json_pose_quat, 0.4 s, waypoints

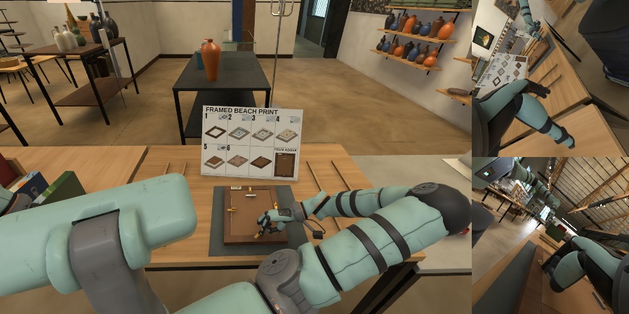R 326 -321 32, 10 53 -84, 47 73 51, 0, tips 18 37 67, 15 39 104, 5 37 63. L 526 203 108, 12 0 -99, 13 99 1, 81, tips 12 10 103, 18 -89 104, 3 -89 105. Base. Camera -9 -60 632, 72 -36 -59, -44 -90 1
{"right": {"position": [0.326, -0.321, 0.032], "rotation": [0.019, -0.245, -0.929, -0.278], "gripper": 0.000, "thumb": [0.018, 0.037, 0.067], "index": [0.015, 0.039, 0.104], "middle": [0.005, 0.037, 0.063]}, "left": {"position": [0.526, 0.203, 0.108], "rotation": [0.060, 0.063, 0.996, 0.002], "gripper": 0.081, "thumb": [0.012, 0.010, 0.103], "index": [0.018, -0.089, 0.104], "middle": [0.003, -0.089, 0.105]}, "base": [0.000, 0.000, 0.000]}

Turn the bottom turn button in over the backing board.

{"right": {"position": [0.341, -0.316, 0.033], "rotation": [0.018, -0.245, -0.929, -0.278], "thumb": [0.019, 0.038, 0.068], "index": [0.015, 0.040, 0.104], "middle": [0.005, 0.036, 0.063]}, "left": {"position": [0.526, 0.203, 0.107], "thumb": [0.012, 0.011, 0.103], "middle": [0.003, -0.090, 0.105]}}
